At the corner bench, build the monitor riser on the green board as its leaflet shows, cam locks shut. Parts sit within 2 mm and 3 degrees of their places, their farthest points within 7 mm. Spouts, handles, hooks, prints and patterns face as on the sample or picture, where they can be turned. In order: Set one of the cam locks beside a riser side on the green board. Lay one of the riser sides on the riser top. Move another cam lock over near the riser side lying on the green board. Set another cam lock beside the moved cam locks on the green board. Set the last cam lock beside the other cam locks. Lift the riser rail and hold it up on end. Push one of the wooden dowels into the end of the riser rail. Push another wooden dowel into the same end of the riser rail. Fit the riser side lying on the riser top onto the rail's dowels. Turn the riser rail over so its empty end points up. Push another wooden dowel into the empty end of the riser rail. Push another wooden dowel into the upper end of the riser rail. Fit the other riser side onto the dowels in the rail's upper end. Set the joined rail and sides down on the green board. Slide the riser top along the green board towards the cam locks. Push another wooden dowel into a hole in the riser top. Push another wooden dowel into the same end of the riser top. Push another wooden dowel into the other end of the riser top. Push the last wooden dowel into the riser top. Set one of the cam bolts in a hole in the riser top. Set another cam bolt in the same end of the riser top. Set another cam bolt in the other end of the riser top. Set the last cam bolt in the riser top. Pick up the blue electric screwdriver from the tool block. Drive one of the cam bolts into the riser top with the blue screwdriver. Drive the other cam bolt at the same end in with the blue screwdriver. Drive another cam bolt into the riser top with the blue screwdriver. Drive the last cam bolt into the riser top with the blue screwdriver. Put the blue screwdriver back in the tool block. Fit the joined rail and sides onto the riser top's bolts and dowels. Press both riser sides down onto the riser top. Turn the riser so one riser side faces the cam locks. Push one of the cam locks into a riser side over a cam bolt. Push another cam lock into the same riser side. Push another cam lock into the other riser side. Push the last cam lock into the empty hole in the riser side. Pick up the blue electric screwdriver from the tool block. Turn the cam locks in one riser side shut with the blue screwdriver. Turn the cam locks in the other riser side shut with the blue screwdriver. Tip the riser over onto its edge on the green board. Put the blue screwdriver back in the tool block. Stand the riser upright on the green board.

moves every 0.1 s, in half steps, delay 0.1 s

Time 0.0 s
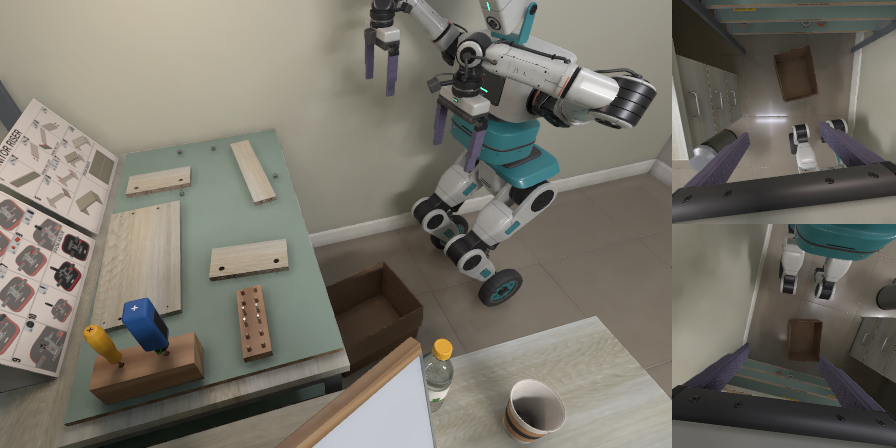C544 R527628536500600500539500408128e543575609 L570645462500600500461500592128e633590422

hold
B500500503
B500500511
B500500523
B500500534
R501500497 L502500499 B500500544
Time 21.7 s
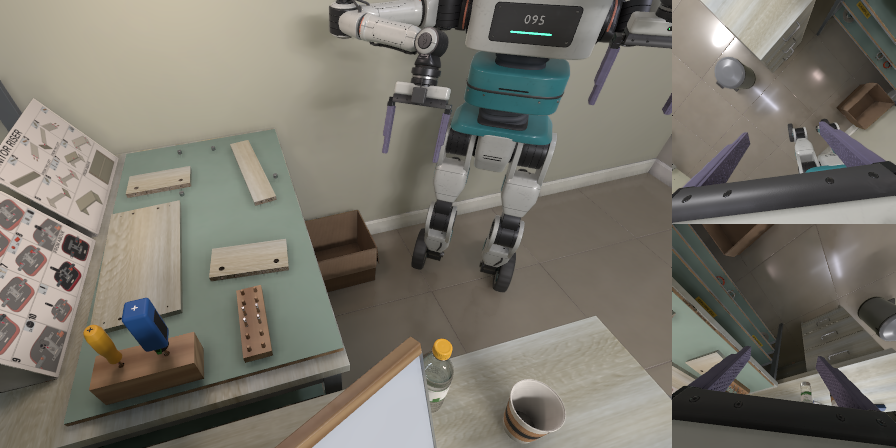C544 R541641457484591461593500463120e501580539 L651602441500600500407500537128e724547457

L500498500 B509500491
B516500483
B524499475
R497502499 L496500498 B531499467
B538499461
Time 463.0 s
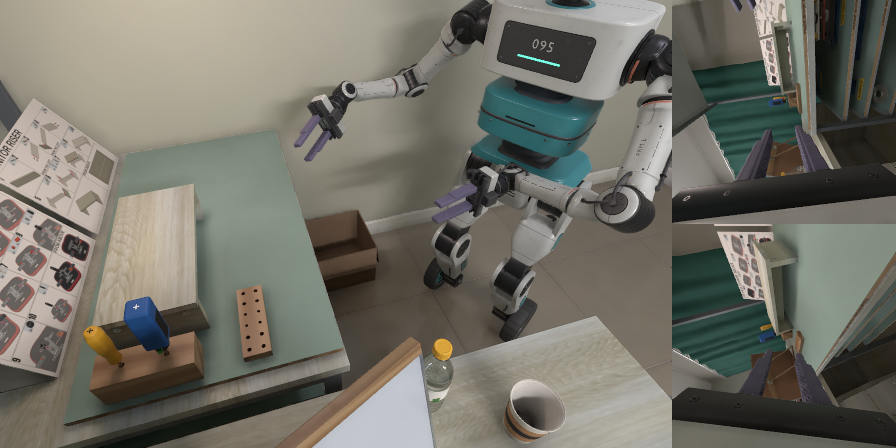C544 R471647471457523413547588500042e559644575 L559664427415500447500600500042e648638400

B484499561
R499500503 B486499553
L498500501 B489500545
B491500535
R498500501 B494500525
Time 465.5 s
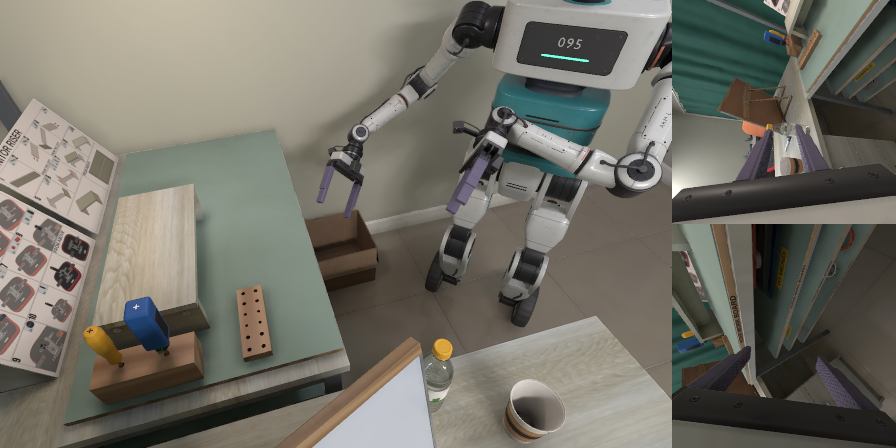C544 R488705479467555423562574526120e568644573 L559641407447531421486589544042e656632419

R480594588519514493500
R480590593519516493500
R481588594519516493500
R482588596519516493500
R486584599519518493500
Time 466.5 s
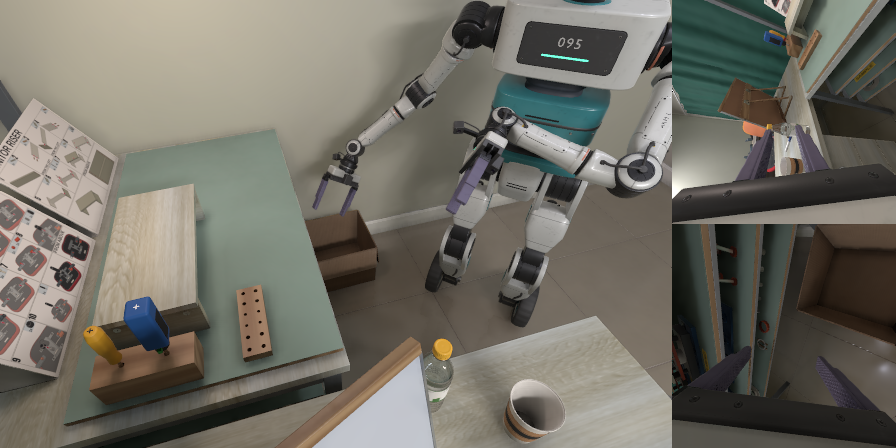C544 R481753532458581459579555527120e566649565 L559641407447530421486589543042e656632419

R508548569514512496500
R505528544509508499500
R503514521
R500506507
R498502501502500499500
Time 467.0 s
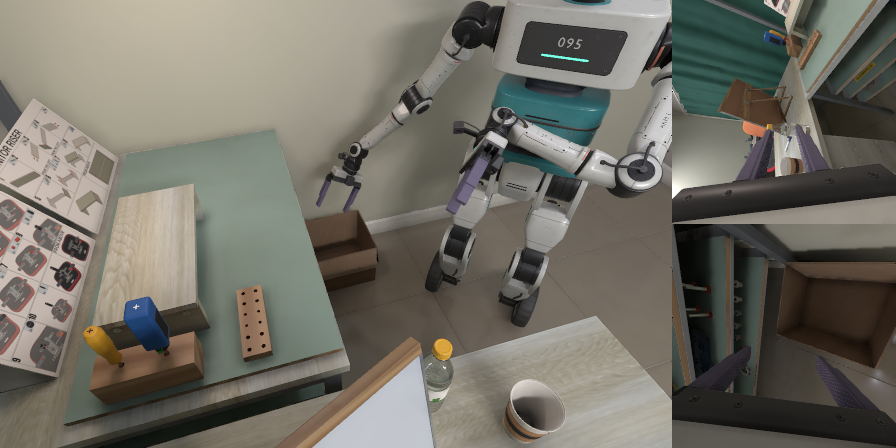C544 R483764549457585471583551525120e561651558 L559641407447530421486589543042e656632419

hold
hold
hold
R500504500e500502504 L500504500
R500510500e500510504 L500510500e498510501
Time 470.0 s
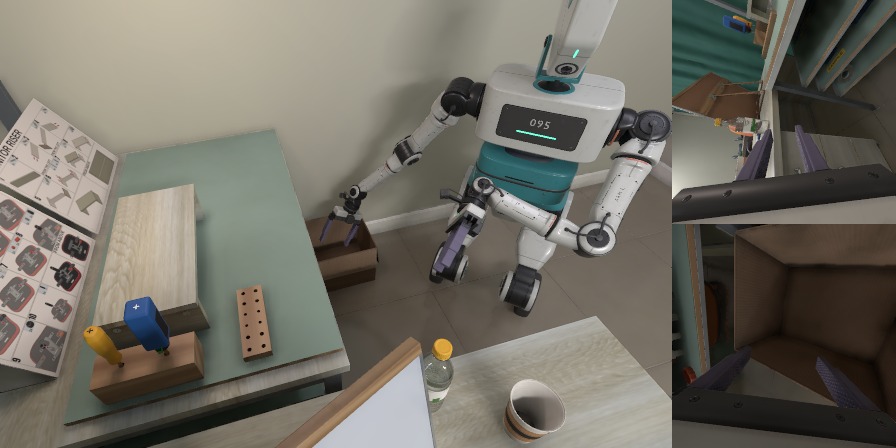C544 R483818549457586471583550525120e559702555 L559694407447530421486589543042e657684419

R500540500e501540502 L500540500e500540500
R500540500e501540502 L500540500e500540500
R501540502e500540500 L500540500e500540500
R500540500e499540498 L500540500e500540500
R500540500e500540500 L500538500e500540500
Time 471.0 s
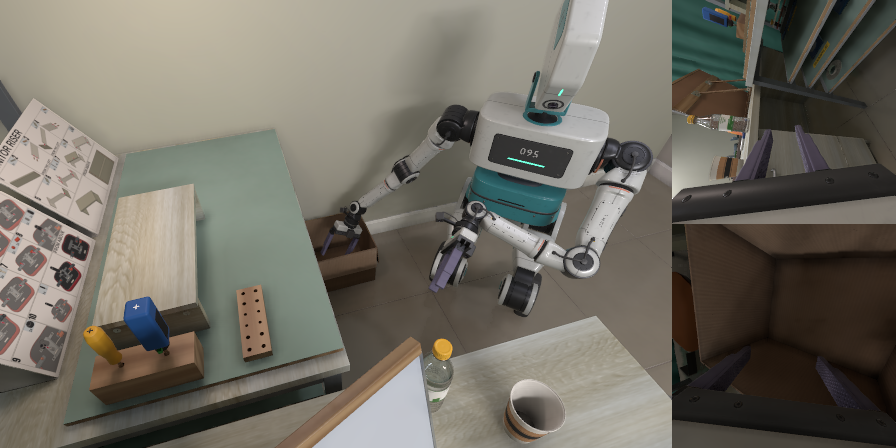C544 R483840549457586471583550525120e559725556 L559716407447530421486589543042e657706419

R499538503e502540503 L500540500e500540500
R500536500e507540508 L500536500e497538499
R499530498e516538519 L500530500e496536498
R500522500e512530516 L500522500e497528499
R500516500e505518504 L500514500e498518501
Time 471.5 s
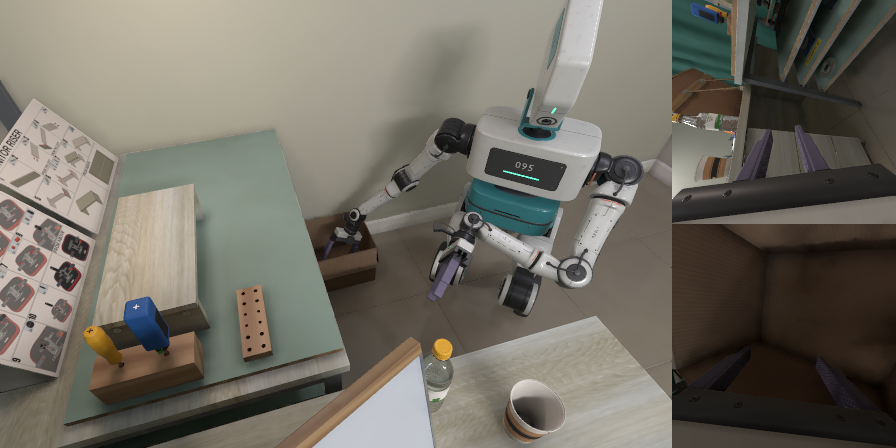C544 R483850549457586471583550525120e560736558 L559727407447530421486589543042e656717419

R500508500e499508498 L500508500
hold
hold
hold
hold
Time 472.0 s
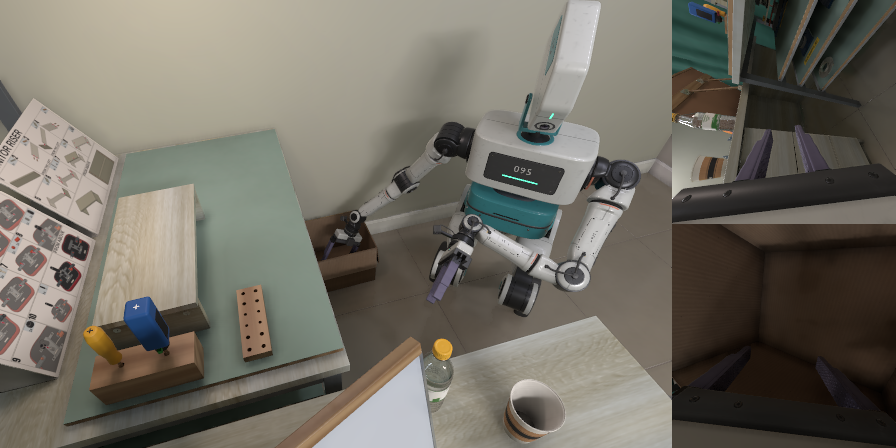C544 R483852549457586471583550525120e561738559 L559729407447530421486589543042e656720419

R501500495
R504500486 L500500500
R507502477
R510502469
R511500463
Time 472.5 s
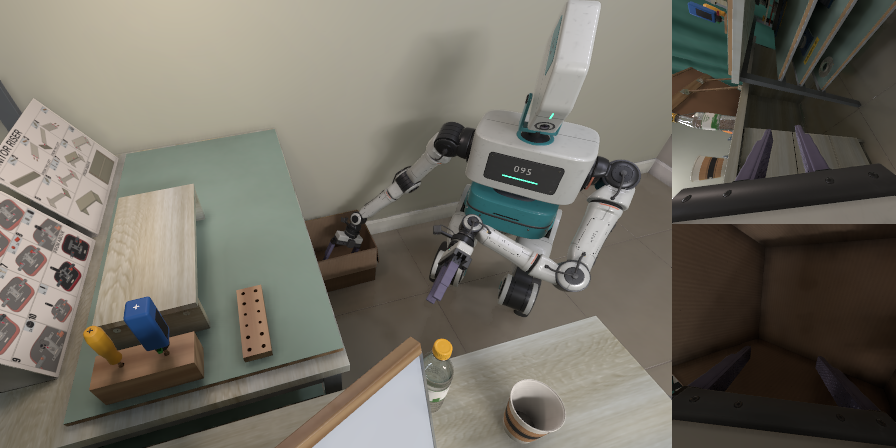C544 R484852544457586471583550525120e564739560 L559729407447530421486589543042e656720419

R512500461
R513500460
R517500453497498499500
R521502444495496496500
R523502436494494494500
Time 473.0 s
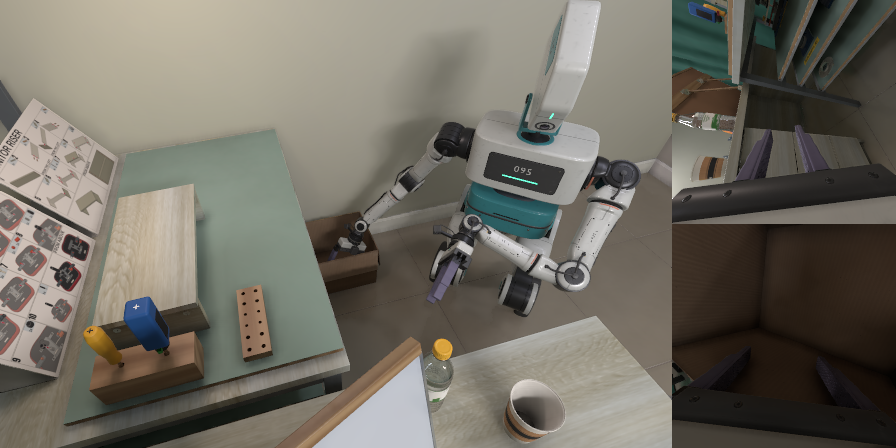C544 R488852533458586470583550525120e566739561 L559729407447530421486589543042e656720419

R525502428494492494500
R528502426494492494500
R528500426494492494500
R528500426494492494500
R529500427493492492500
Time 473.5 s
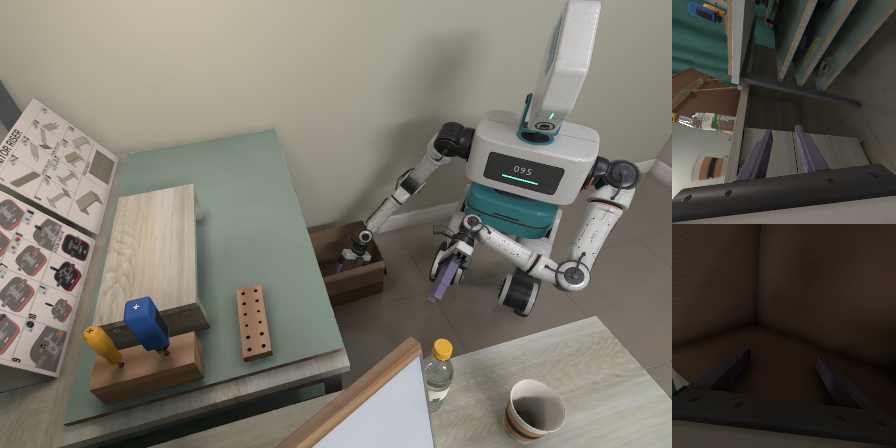C544 R495853514465586463584546529120e567740559 L559729407447530421486589543042e656720419

R532500428493492492500
R531500426493490492500
R532502428493490492500
R531500431494492494500
R533500430494492494500
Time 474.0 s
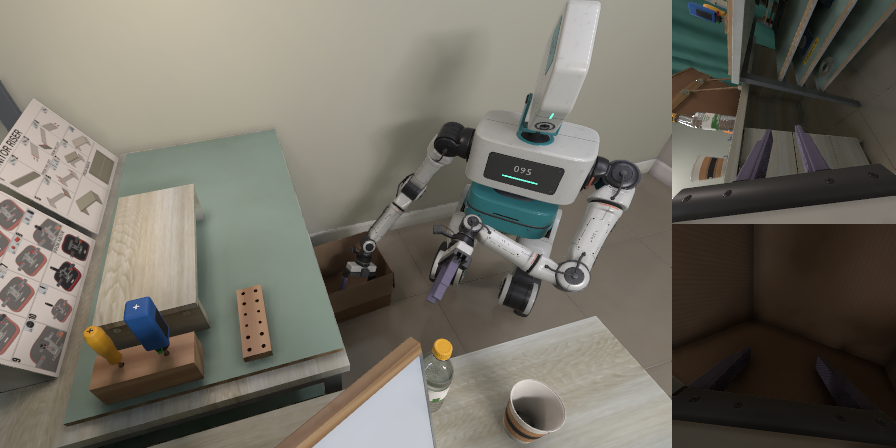C544 R504853494474586455584542533120e568743553 L559729407447530421486589543042e656720419

R534500427491492493500
R536500430493490492500
R534500431494490494500
R536502430493490492500
R540502433493490492500
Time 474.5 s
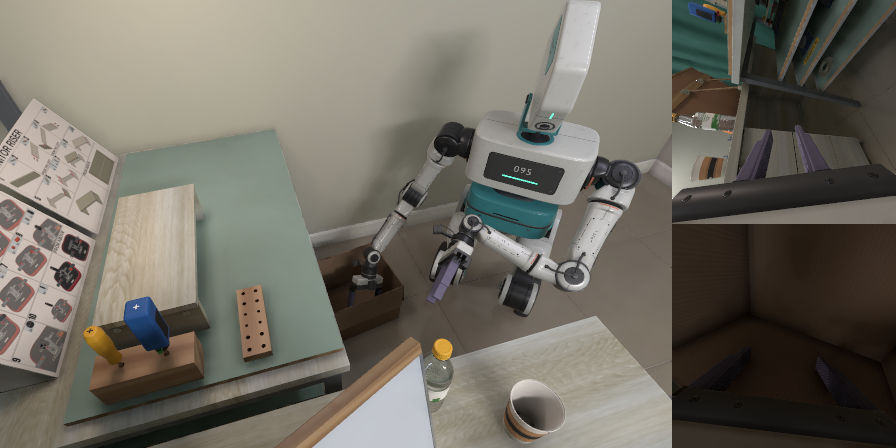C544 R514853474484584449584539538120e568745545 L559729407447530421486589543042e656720419

R540500433493492492500
R540500433493492492500
R540500433494490494500
R539500436496490493500
R536502442496492493500
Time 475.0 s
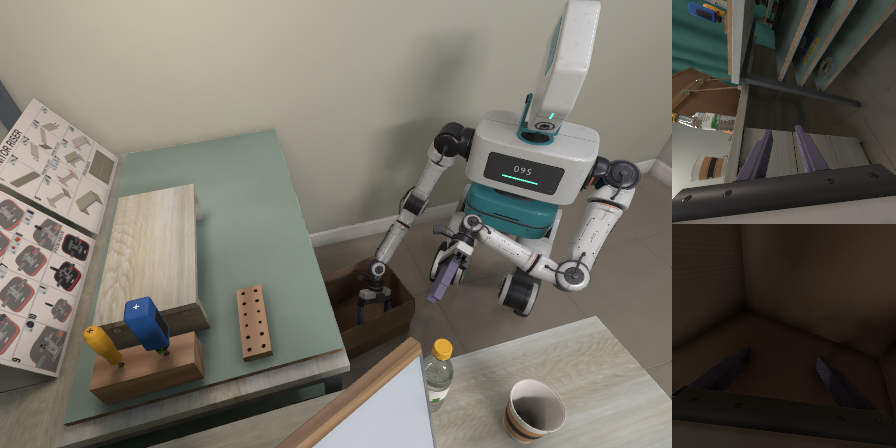C544 R525853455494582443583536543120e567747534 L559729407447530421486589543042e656720419

R526500457495494496500
R519500473496496498500
R508500486499498498500
R502500496
hold
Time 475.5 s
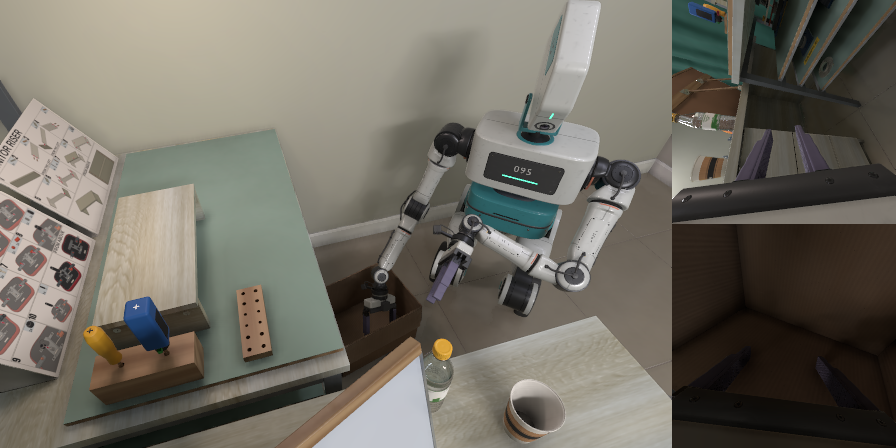C544 R530854447499580441582534545120e567747527 L559729407447530421486589543042e656720419

hold
hold
hold
R498500501
R498500504
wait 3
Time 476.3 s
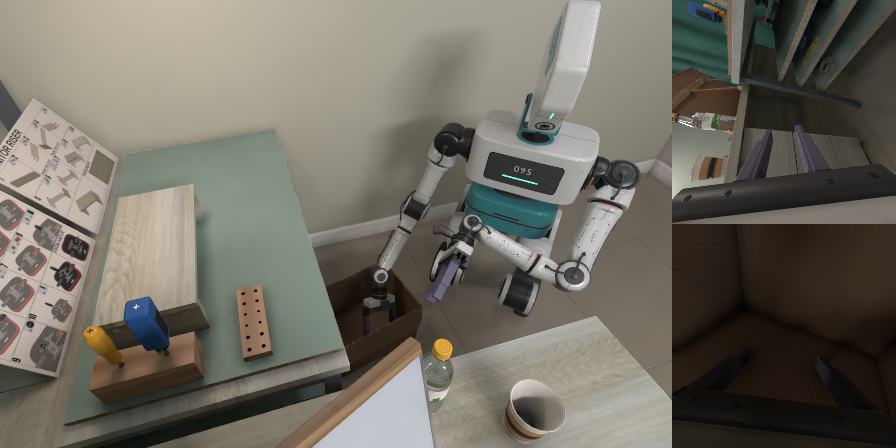C544 R530854447499580441582534545120e567747527 L559729407447530421486589543042e656720419

R498496504
R494490510
R489480520
R484468528e505498544
R486450527e507496556
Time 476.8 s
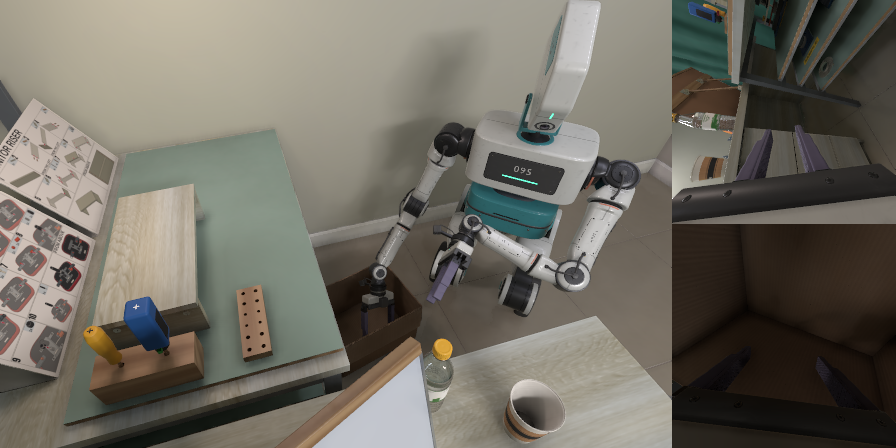C544 R528849451499581441582534545120e568747534 L559729407447530421486589543042e656720419

R486434524e506494561
R490420518
R492410514
R494406510
R494404510
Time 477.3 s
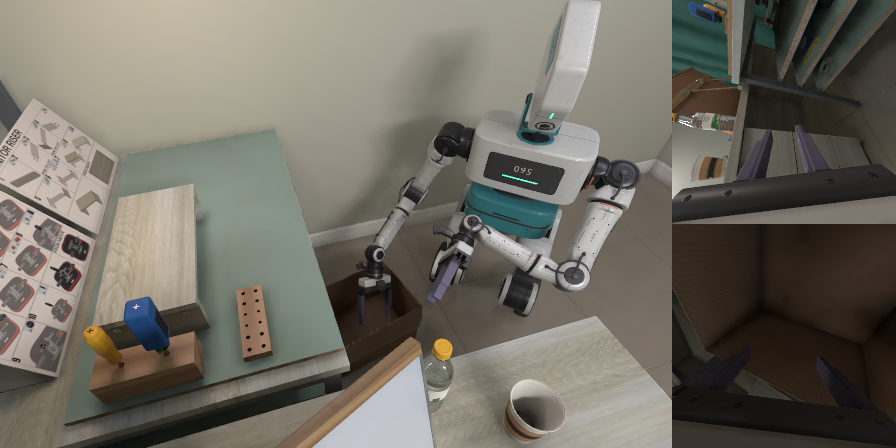C544 R525827457499581441582534545120e568744551 L559729407447530421486589543042e656720419

R493404511e495484542
R494406510e495484535
R494410510e490484531
R493416509e487484526
R494438506
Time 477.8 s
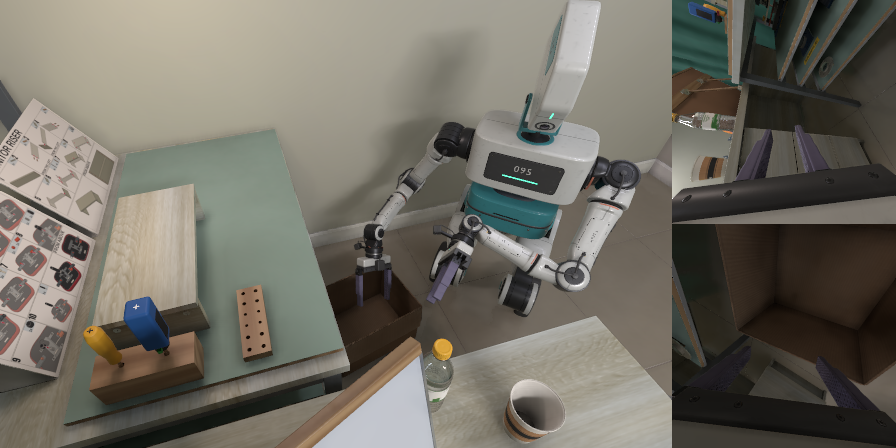C544 R523801460499581441582535545120e566739561 L559729407447530421486589543042e656720419

R498464504499498498500
R499484503
R500494500
hold
hold
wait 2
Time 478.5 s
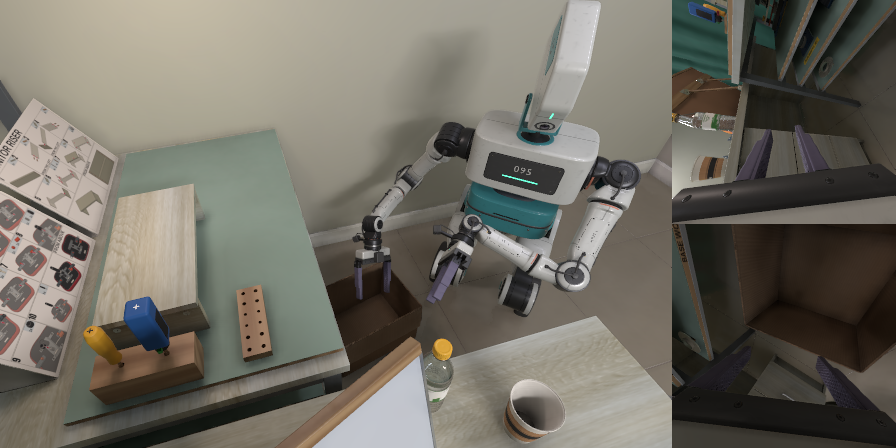C544 R523796460500580441582534546120e565738563 L559729407447530421486589543042e656720419

R501500497
hold
hold
hold
hold
hold
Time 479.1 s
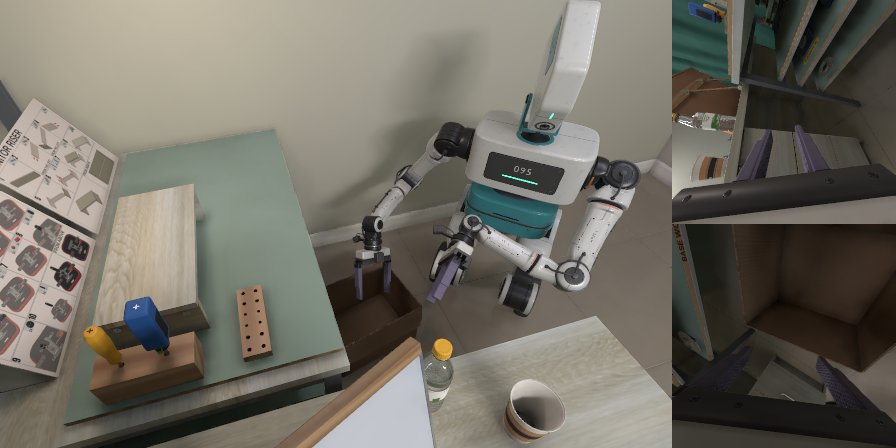C544 R523796460500580441582534546120e565738562 L559729407447530421486589543042e656720419

hold
hold
hold
hold
hold
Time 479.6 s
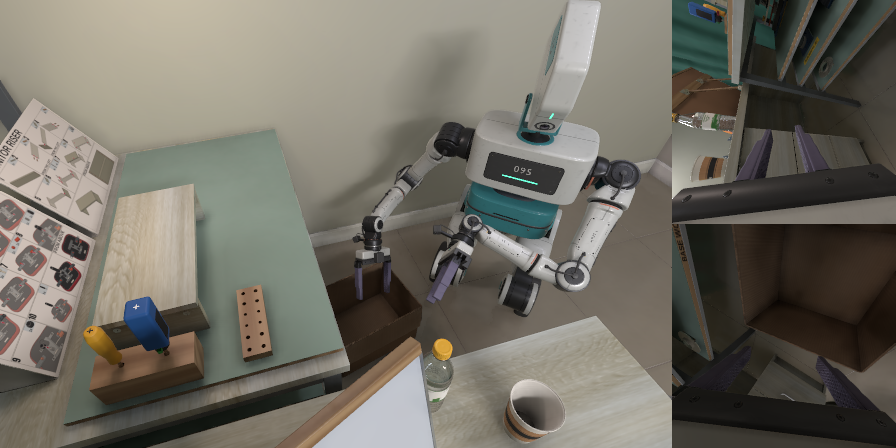C544 R523796460500580441582534546120e565738562 L559729407447530421486589543042e656720419

done
